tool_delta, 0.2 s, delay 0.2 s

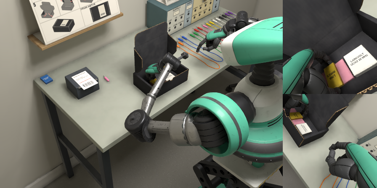R 336 880 1235, 1 100 0, -90 1 45, 0, tips 33 78 94, 29 109 121, 5 40 64, -10 37 59, -22 37 54. L 72 986 1137, 0 100 0, 62 0 -78, 58, tips 15 -11 125, 24 -84 126, 6 -83 125, -10 -43 56, -22 -42 50. Base. Camera 1862, 0 68 73, 100 0 0

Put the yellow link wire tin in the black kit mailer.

R500500500t500500500i500500500m500501500r500500500l500500501 L500500503500500500501t500501500i500499500m500499500r500500500l501501501 B500500500
